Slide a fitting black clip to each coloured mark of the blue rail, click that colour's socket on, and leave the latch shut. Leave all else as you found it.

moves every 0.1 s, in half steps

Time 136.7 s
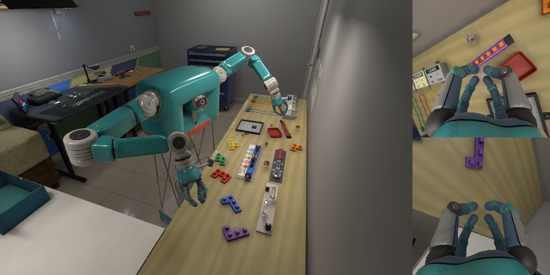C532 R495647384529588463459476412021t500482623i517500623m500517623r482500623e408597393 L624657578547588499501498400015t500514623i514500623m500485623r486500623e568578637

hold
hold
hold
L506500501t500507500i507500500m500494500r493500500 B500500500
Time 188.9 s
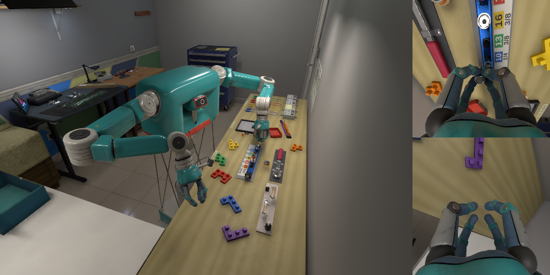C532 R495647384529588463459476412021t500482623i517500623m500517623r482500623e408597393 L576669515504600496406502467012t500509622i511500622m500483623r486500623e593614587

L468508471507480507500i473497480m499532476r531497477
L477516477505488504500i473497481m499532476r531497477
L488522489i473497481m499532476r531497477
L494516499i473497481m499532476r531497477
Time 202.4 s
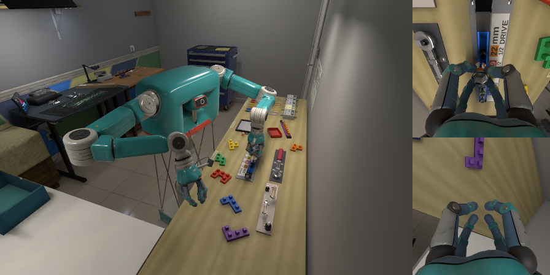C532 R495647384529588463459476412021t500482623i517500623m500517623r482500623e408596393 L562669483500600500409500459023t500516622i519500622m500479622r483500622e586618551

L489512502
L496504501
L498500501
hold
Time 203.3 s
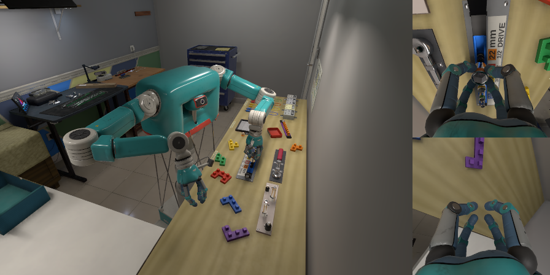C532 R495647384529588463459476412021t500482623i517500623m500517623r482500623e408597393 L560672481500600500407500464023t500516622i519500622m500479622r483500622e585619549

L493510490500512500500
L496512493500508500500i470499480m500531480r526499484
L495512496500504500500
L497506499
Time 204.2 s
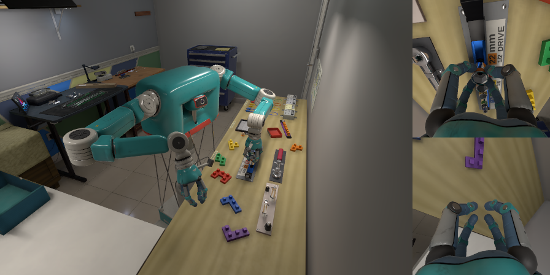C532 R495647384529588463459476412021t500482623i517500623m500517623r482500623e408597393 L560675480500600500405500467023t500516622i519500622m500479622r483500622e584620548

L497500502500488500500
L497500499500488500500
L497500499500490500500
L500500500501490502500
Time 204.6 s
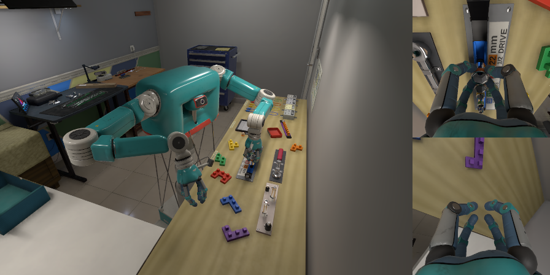C532 R495647384529588463459476412021t500482623i517500623m500517623r482500623e408597393 L560675480501600500409500459023t500516622i519500622m500479622r483500622e584621548

L500498500501488502500i470499480r526499484
L501498502500488500500i470499480r526499484
L501500504500490500500i470499480r526499484
L498496501500500500500i470499480r526499484
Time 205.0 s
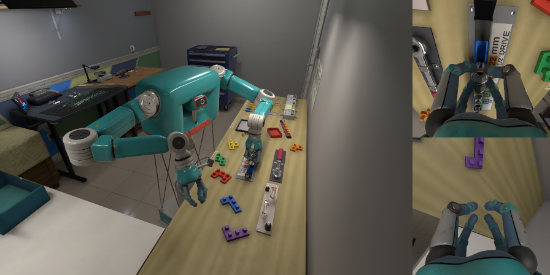C532 R495647384529588463459476412021t500482623i517500623m500517623r482500623e408596393 L560675480500600500412500452023t500516622i519500622m500479622r483500622e584621548

Li470499480r525499484
Li470499480r525499484
Li470499480r525499484
Li470499480r525499484
L498498501t500482490i472499483m500529483r523499487
L498500501t500491496i486499494m500514494r511499495
L498502501t500501500i500500501m500500501r499500500
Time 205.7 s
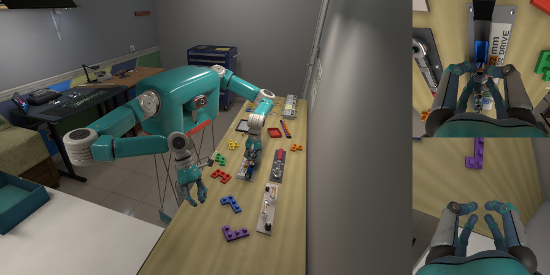C532 R495647384529588463459476412021t500482623i517500623m500517623r482500623e408596393 L560675480500600500411500454024t500517622i520500622m500479622r482500622e584621548

Lt500502500i502500500m500498500r498500500
L498500501t500503500i502500500m500498500r497500500
L501490502i501500499
L501478502
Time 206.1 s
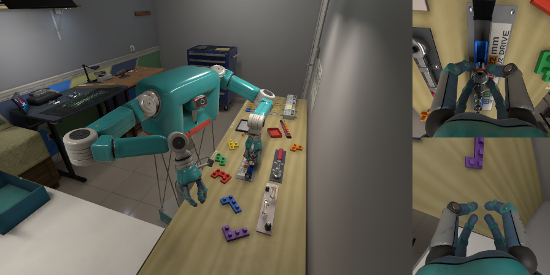C532 R495647384529588463459476412021t500482623i517500623m500517623r482500623e408597393 L560675480500600500411500454030t500520623i522500623m500477623r479500622e584621548

L501474502
L501476502t500502500m500501500r499500500
L503484501t500503500i501500500m500501500
Lm500500501r498500501
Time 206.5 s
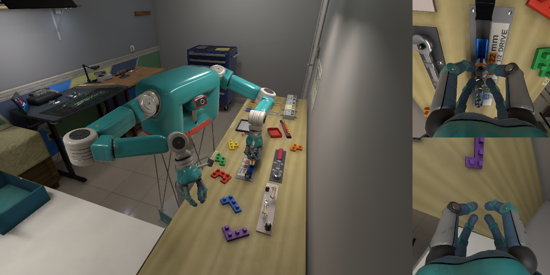C532 R495647384529588463459476412021t500482623i517500623m500517623r482500623e408596393 L560671480500600500411500454031t500522623i522500622m500477623r479500622e585619548

Lm500499500
Lt500501501i501500501
Lt500500501i500500501m500502500r501500501
Lt500496500i496500500m500505500r504500500
L498496501t500495500i495500500r505500500
Lt500495500i495500500m500505500r506500500
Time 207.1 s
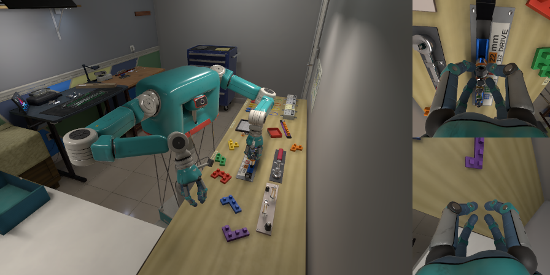C532 R495647384529588463459476412021t500482623i517500623m500517623r482500623e408597393 L560671480500600500411500454027t500520623i521500623m500480623r480500623e585619548

Lt500495500i495500500m500505500r505500500
Lt500499499i498500499m500502499r502500499
Lt500491496i486500494m500514494r513500494
Lt500499500i498500500m500501500r501500500
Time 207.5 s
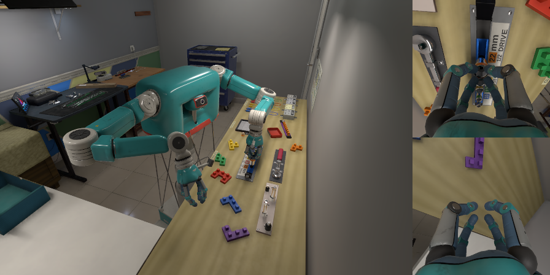C532 R495647384529588463459476412021t500482623i517500623m500517623r482500623e408596393 L560670480500600500411500454016t500515622i515500622m500486622r486500622e585619548

Lt500493497i490500495m500511495r511500495
Lt500488493i483500489m500517489r518500489
Lt500501501i501500501m500499501r499500501
L498498501t500506504i508500505m500492505r491500505
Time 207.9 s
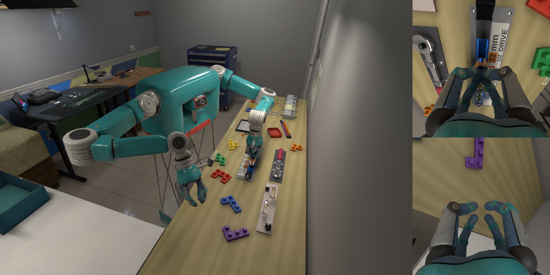C532 R495647384529588463459476412021t500482623i517500623m500517623r482500623e408596393 L560670480500600500411500454002t500509619i507500618m500493619r494500619e585619548

L498500501i508500505m500493504r492500504
L498502501r495500502
L498502501
L498506501m500499500
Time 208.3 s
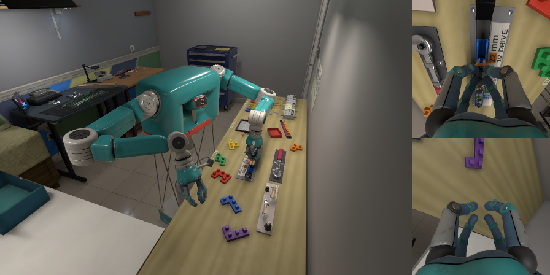C532 R495647384529588463459476412021t500482623i517500623m500517623r482500623e408596393 L560671480500600500411500454015t500515623i514500623m500486623r486500623e585619548

L498512501
L499518503
L499524503
L501522502i502500501r498500501
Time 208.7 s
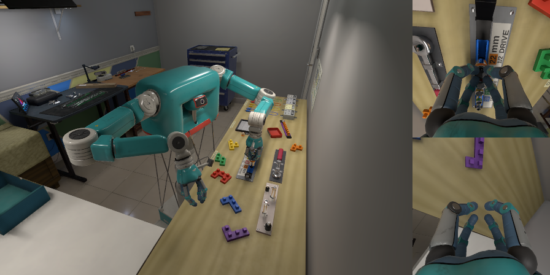C532 R495647384529588463459476412021t500482623i517500623m500517623r482500623e408596393 L560673480500600500411500454014t500515623i513500622m500487622r487500622e584620548

L499526503m500498502
L499526503r496500502
L501526504i504500502m500496503r495500503
Li505500503m500494503r494500504
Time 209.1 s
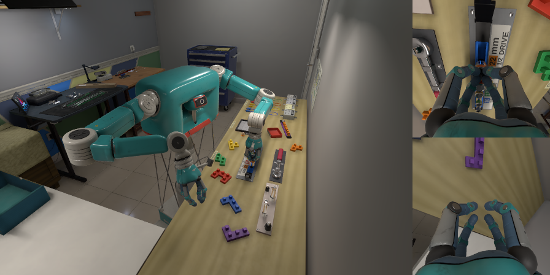C532 R494647385529588462459476412021t500482623i517500623m500517623r482500623e408597393 L560674479500600499411500454010t500513622i511500621m500490621r489500621e584620548

Li506500503m500493503r493500504
Lt500503502i507500503m500492503r492500504
Lt500504502i508500504r491500504
L503520505m500491503r490500504
L503524505t500505503i509500505m500490504
L503528505i510500505r489500505
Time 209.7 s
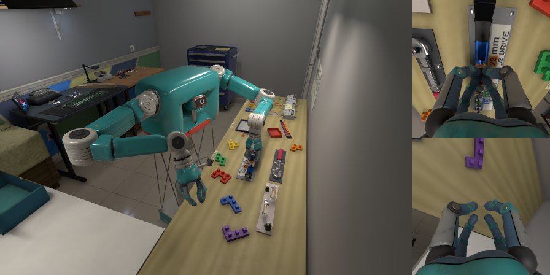C532 R494647385529588462459476412021t500482623i517500623m500517623r482500623e408597393 L560675479500600499411499454011t500512622i511500621m500488622r489500622e584621548

L503534505t500506503i511500505m500489504r488500505
L503538505i512500505r487500505
L503542505t500507503i513500505m500488504r486500505
Li514500506m500488505r485500506
L503500498500500500500t500508504i515500505m500487505
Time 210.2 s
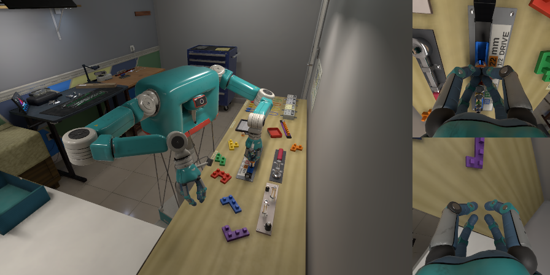C532 R494647385529588462459476412021t500482623i517500623m500517623r482500623e408597393 L560675479500600498411499454012t500513622i511500622m500488622r489500621e584621548

Li516500506m500486506r484500507
Lt500503502i514500505r485500505
Lt500497499i497500499m500499500r489500503
Lt500495498i491500497m500508497r490500503
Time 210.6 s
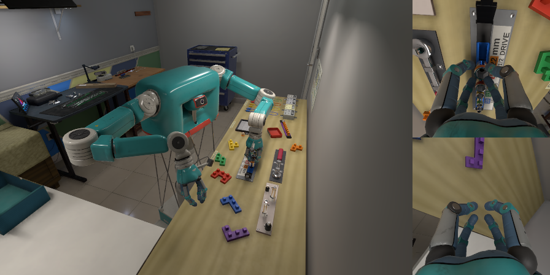C532 R494647385529588463459476412021t500482623i517500623m500517623r482500623e408597393 L560674479500600498411499454028t500518625i523500626m500477626r483500624e584620548

Lt500496498i490500496
Lt500501498i497500497m500504497r488500503
L499500503t500502499
L498492501t500502500r488500503
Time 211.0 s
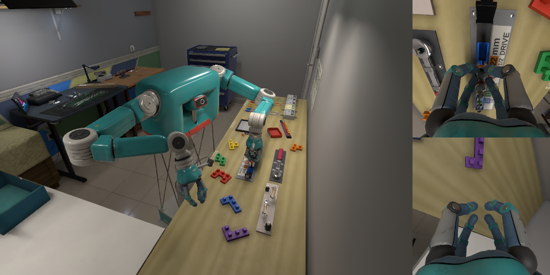C532 R495647384529588463459476412021t500482623i517500623m500517623r482500623e408596393 L560674479500600499411499454021t500517623i517500623m500483623r477500625e584620548

L493478490493500497500
L489464476484500494500r504500498
L486470468474502491500r509500497
L487484466471502488500r509500497
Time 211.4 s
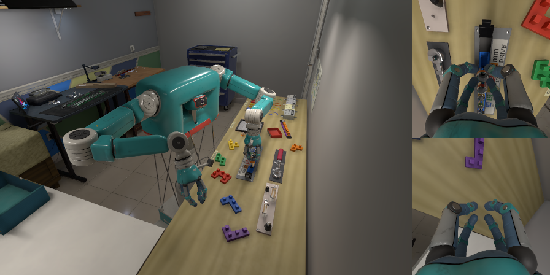C532 R495647384529588463459476412021t500482623i517500623m500517623r482500623e408596393 L558668473505599485411498455022t500518623i517500623m500482623r478500624e585618547

L486494464468502488500
L483496463466502489500r503500499
L479498454472502490500
L478498442480504492500
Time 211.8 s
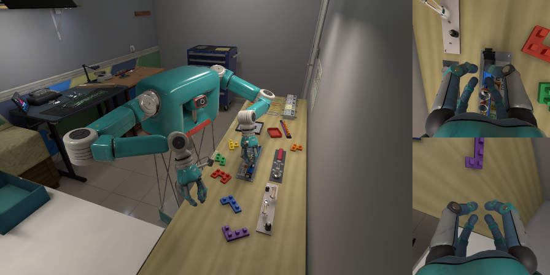C532 R495647385529588463459476412021t500482623i517500623m500517623r482500623e408596393 L555668463512592464410495458022t500518623i517500623m500482623r482500623e583621546

L478502442501502490500
L482506452521498488500
L483510461530498487500
L485516467530498487500
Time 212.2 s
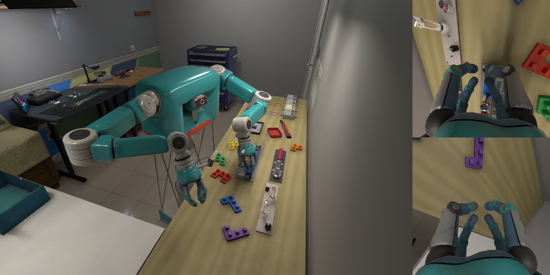C532 R495647384529588463459476412021t500482623i517500623m500517623r482500623e408596393 L551670452521595478410510458022t500518623i517500623m500482623r482500623e575617531

L489524476527498489500
L493530486521498491500
L496530493511498495500
L499528498
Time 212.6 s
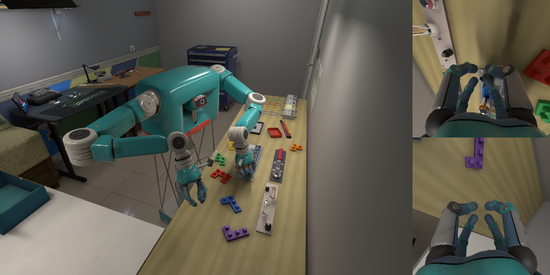C532 R495647384529588463459476412021t500482623i517500623m500517623r482500623e408596393 L550676449526596490411520458022t500518623i517500623m500482623r488500620e565616521

L501522502r496500503
L502516503r491500505
Lr488500506
Lr485500507
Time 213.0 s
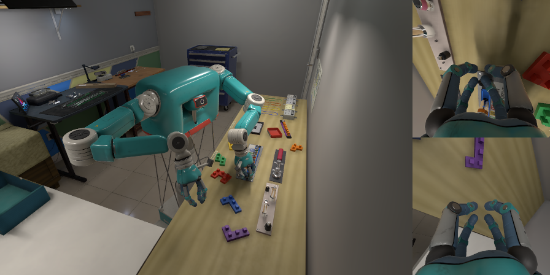C532 R494647384529588463459476412021t500482623i517500623m500517623r482500623e408597393 L549678449526596490411519459022t500518623i517500623m500482623r492500619e564617520

Lr482500508
Lr490500504
Lr500500499
Lr504500498
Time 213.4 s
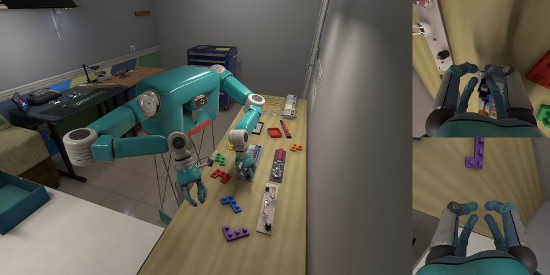C532 R495647384529588463459476412021t500482623i517500623m500517623r482500623e408597393 L550679449526596490411520458022t500518623i517500623m500482623r479500625e564618521

L499494503t500495500i496500500m500504500r510500498
L500488507499500498500r507500499
L503484515t500495499m500504500r506500499
L509484528i498500499m500503499r504500498e524506525
